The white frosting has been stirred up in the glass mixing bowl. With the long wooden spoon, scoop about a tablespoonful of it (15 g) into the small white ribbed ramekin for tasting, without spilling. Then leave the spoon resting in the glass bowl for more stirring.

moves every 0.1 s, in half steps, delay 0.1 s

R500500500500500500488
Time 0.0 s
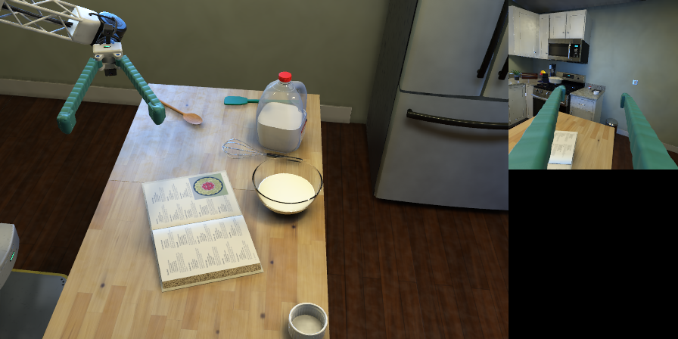C540 R422693523521507403402500479190e295636569

R499502504502500498500
R501506510505500497476
R504516529512502488500
R506530555521504477464
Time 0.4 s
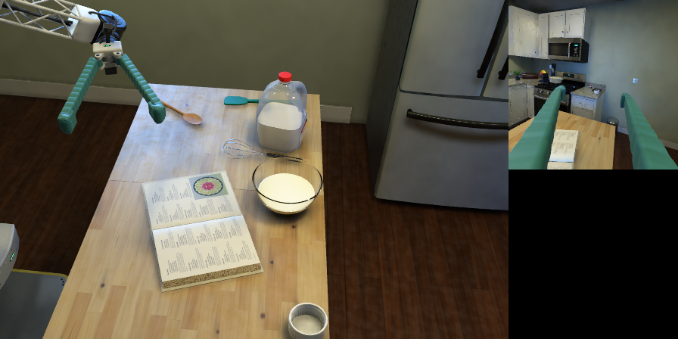C540 R422695526521510403402505479187e296636570

R509544582531506468500
R510554598540510461462
R513560607544514458500
R515562611545518456467
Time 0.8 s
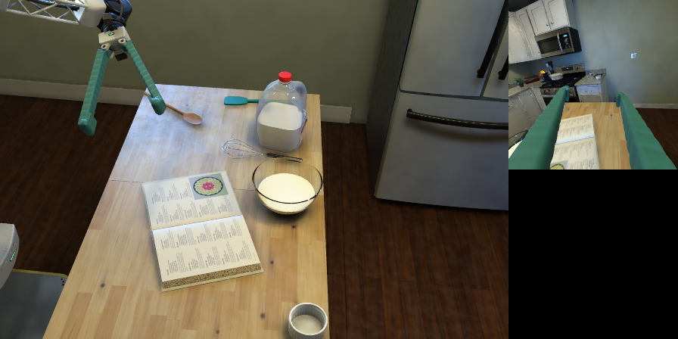C540 R424704543520527406406532489158e299637575

R514562613545520456500
R512562613546524458473
R512562613546526460500
R514562613546528462479
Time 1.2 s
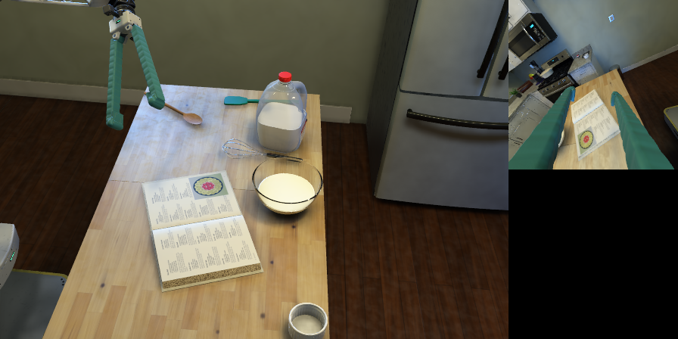C540 R427719570518552416424562522117e307641584

R514562613545532464500
R512562613545534466483
R512562613545536468500
R512562613545540470480
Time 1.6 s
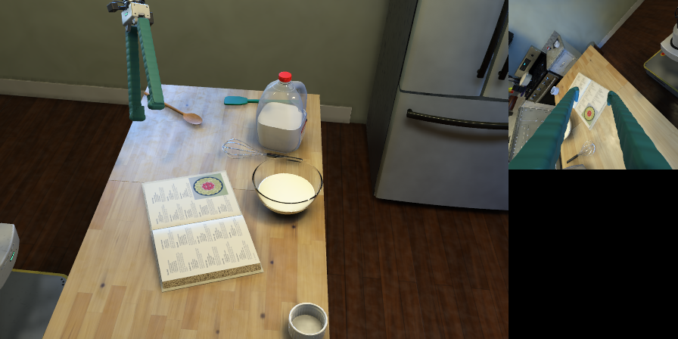C540 R430730592515569429448567553097e312643589

R514562613544542472500
R514562615544544476482
R514560615544546478500
R514560613543548480481
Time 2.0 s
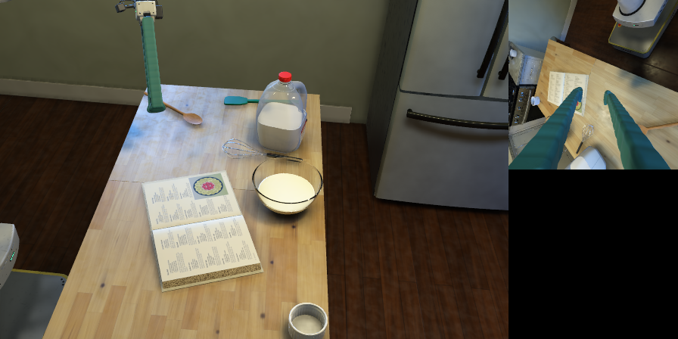C540 R433745619510586450487551585069e320647595

R513558609541548484500
R511556605540546488480
R511552596536542491500
R510544584531538492482
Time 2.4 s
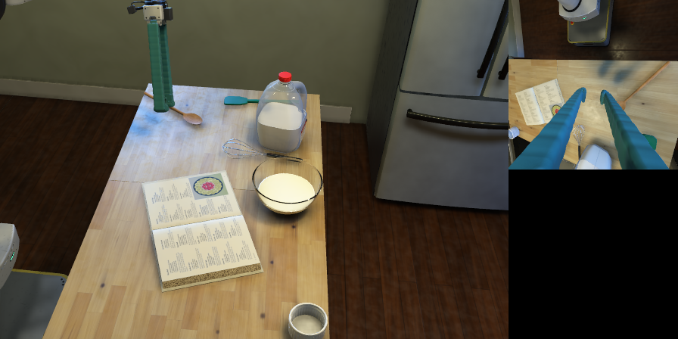C540 R435757641505595469522529593044e326650598

R509540576529536494500
R510538570529534496500
R508536570527534498500
R509536568526534500500
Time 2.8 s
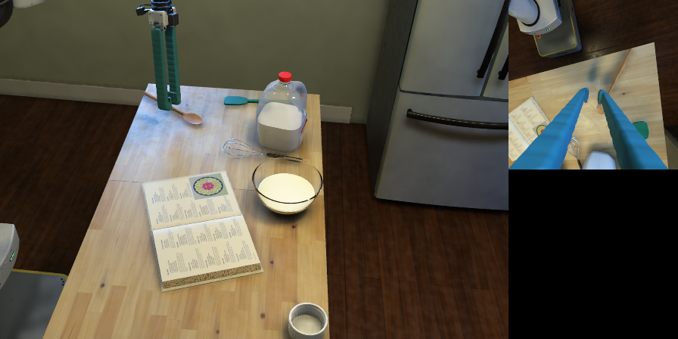C540 R437765657503599485547512588033e330652599

R507532562524530501500
R507526551520526501500
R505520539514518500500
R503512521510510501500
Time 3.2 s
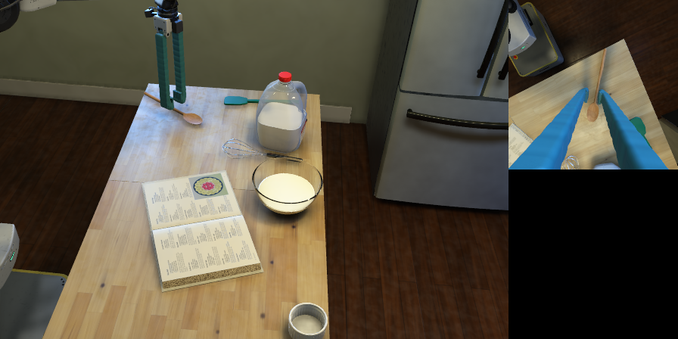C540 R438771668500600496562503578033e332653599

R503504508
hold
R500500500502500498500
hold
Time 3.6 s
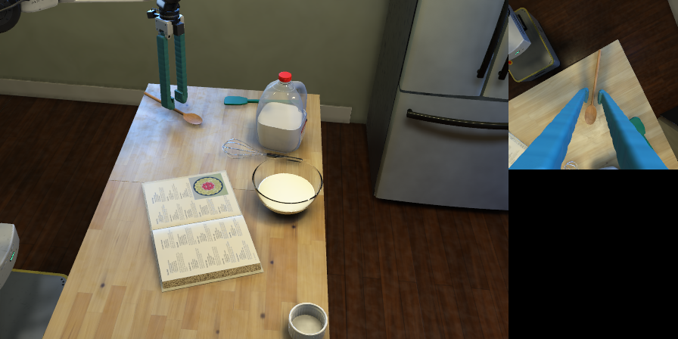C540 R439772670500600500564500577033e333653599

hold
hold
R500500498
R502504498500502500500
R505506497
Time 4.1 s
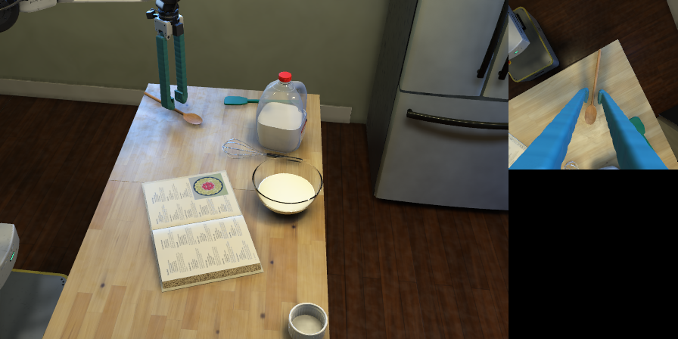C540 R439772670500600500564500577033e333653598

R507506497
R507506495500502500500
R507506495
R505508497
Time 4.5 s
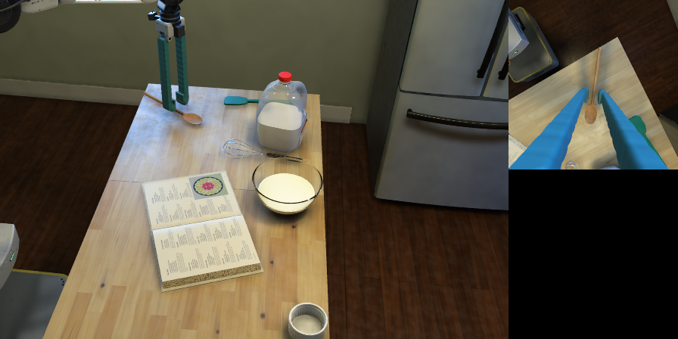C540 R440774669500600500565500576033e334653598

R500508500
R500510500
R500510500
R500512500
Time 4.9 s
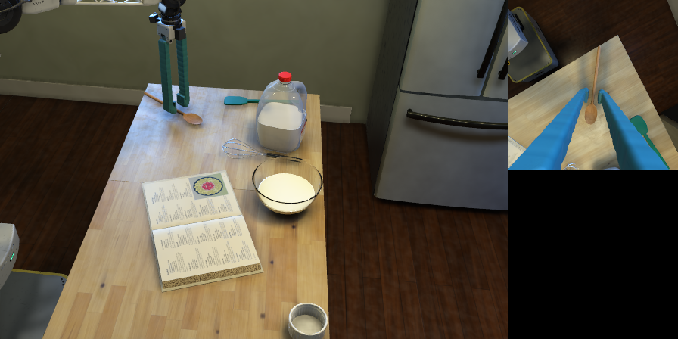C540 R441775669500600500565500576033e334654599

R498512500
R500510500
R500510500
R500510500
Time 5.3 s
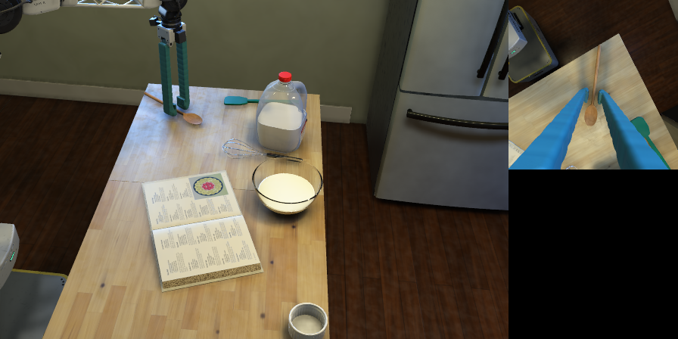C540 R441778669500600500565500576033e334654599

R500512498
R500512498
R500500500
hold
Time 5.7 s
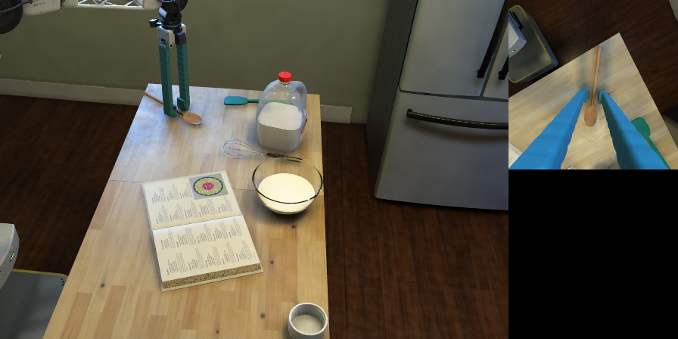C540 R441779669500600500565500576033e335654599

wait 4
R500500498500500500490
R500500498500500500490
R500500498500500500468
hold
R500500500
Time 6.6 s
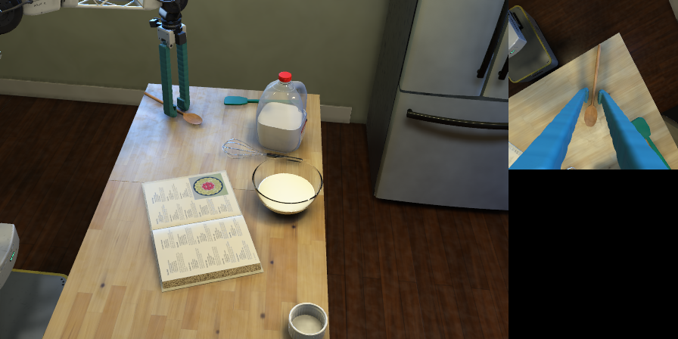C540 R441779669500600500565500576028e335654599

hold
hold
hold
hold
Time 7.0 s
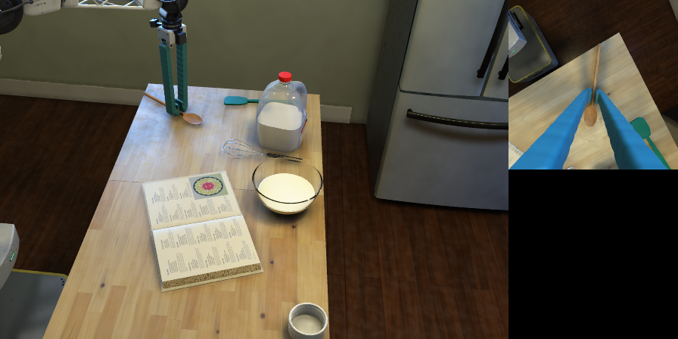C540 R441779669500600500566500576009e335654599

hold
R500494500
R500484500
R498464500
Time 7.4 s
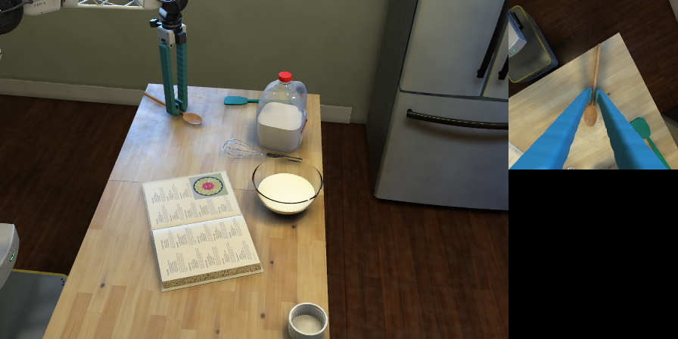C540 R441779669500600500566500576008e335654599

R500440500
R500424500
R500426498
R500446498
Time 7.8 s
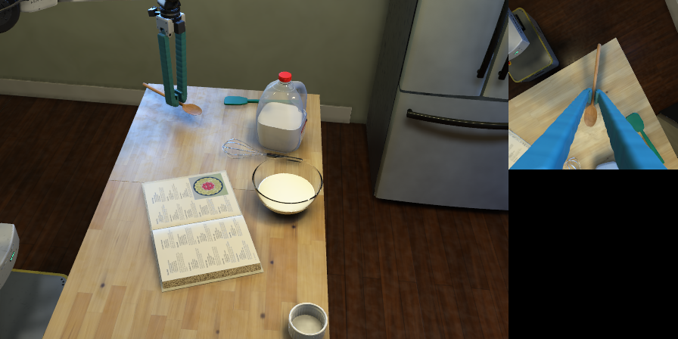C540 R441767669500600500565500576008e333653598

R500474500
hold
hold
hold
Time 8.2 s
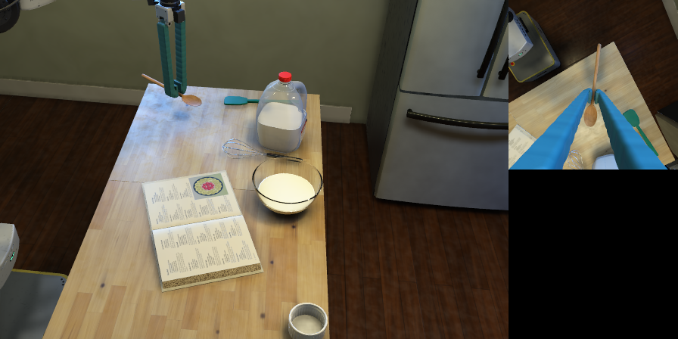C540 R441760669500600500565500576008e333653598

R501498494500498500500
R504496486500494500500
R508492471500484502500
R513486451500472502500
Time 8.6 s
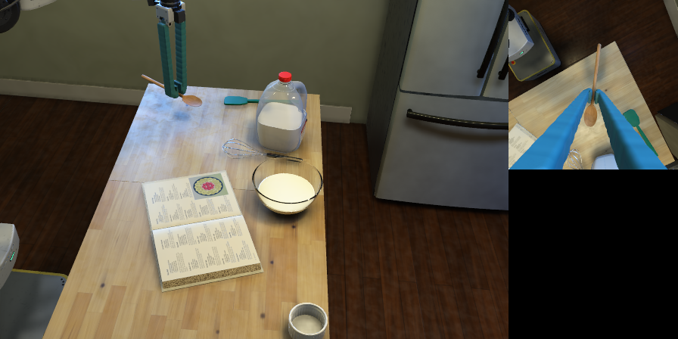C540 R441760667500600500563500578008e334653597

R522480428499460504500
R527476411497452504500
R530474403495448503500
R530472401494446501500
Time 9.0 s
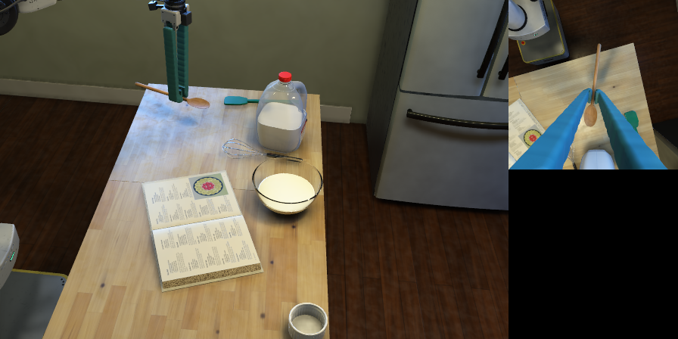C540 R446756651497600500536501593008e336652589

R532474402494444501500
R534476402494444501500
R541480407492444501500
R547484412492444501500
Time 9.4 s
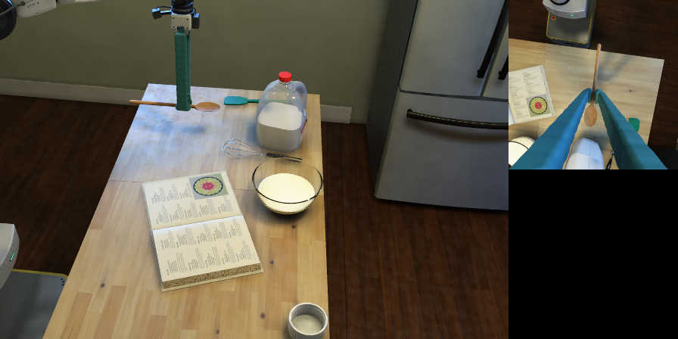C540 R452751633497600498500502600008e337652584

R556492419492444501500
R561494424492444501500
R565498426492444499500
R565496426492444499500
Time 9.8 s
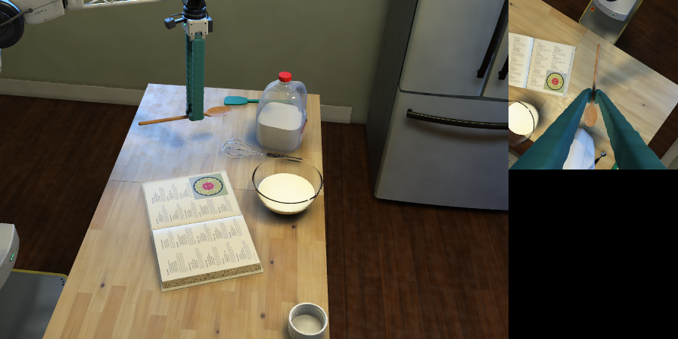C540 R465748613497600493455505589008e347656579

R565494426494442497500
R565498426494442497500
R565496426494444497500
R567496429493444495500
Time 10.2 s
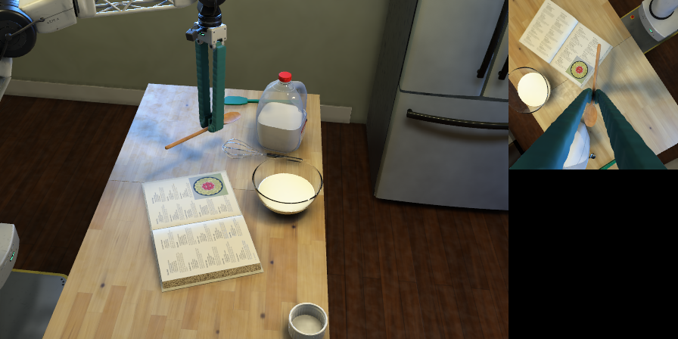C540 R479748597501600490422507562008e355659575

R567496427493444495500
R565494426495444495500
R565496428495446495500
R566498433495448493500
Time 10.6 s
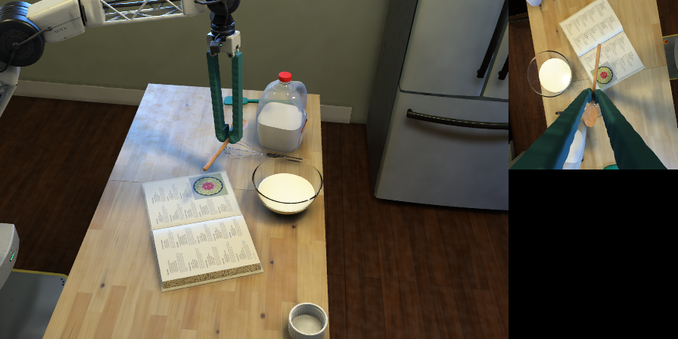C540 R491747583506599489405509530008e360662571

R565502441495450493500
R564502444497452495500
R564502450497454495500
R563506452497458495500
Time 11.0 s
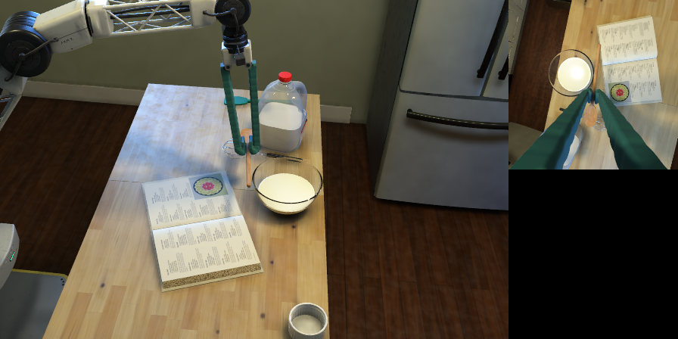C540 R505747570513599491401512493008e366665564

R560506458499460494500
R558506460499462494500
R549504467499466496500
R538502473499474496500
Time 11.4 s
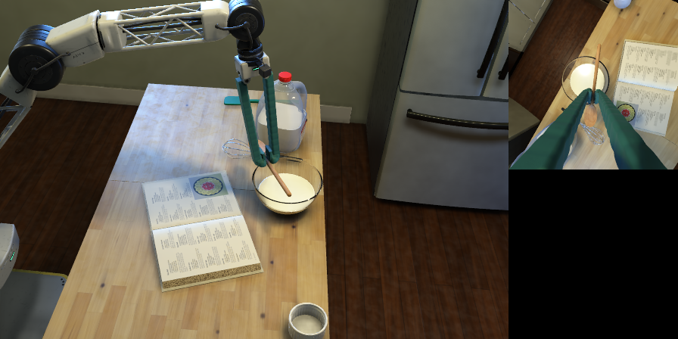C540 R518748560517598495408514463008e375671559

R525504483499484496500
R511498492
R505500497500498498500
hold
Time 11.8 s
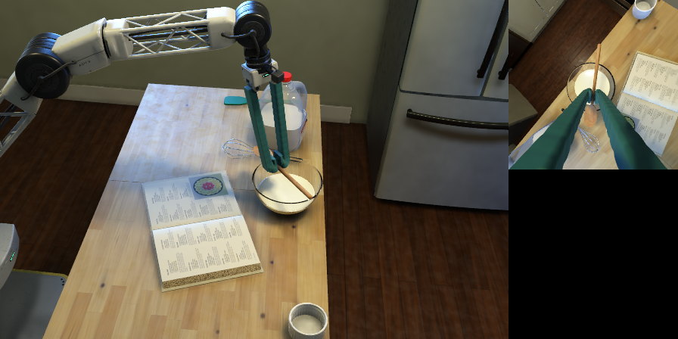C540 R524749556519598497414515451008e378674556

hold
hold
R500504500502500502500
R502512498506500503500
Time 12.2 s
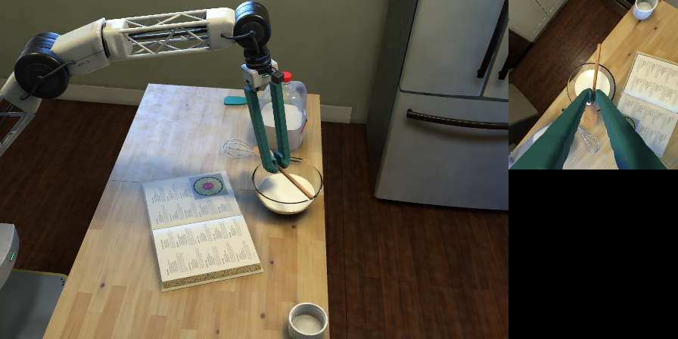C540 R524749556519598497414516451008e378674556

R505526497511500506500
R507532495515500508500
R507530497513498508500
R502520498509500505513
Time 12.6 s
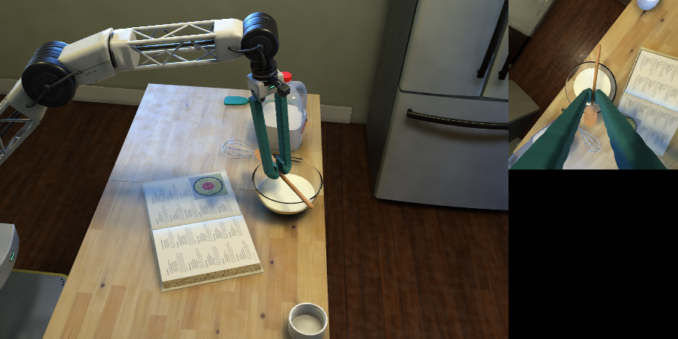C540 R525754556515599505413516452008e382678552

hold
R500502500
hold
hold
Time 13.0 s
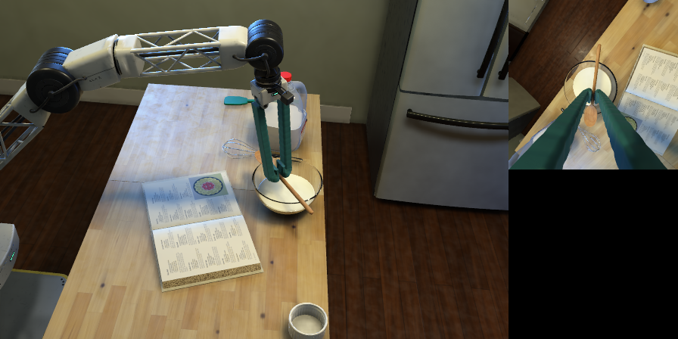C540 R525756555514599507413516453014e385681550

hold
R500500500
R503506496
R505510493
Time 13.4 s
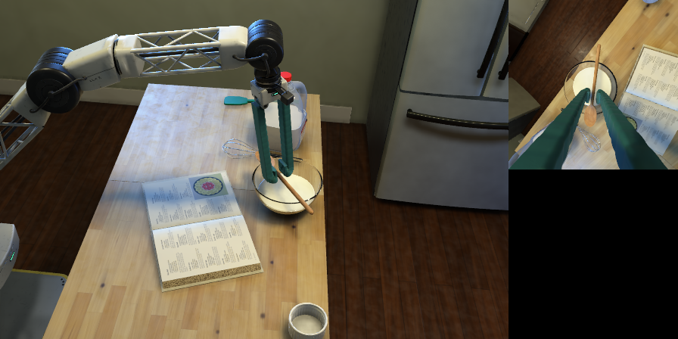C540 R526757555514599507413516453021e386681550

R505510493
hold
hold
R500500500500500500479
hold
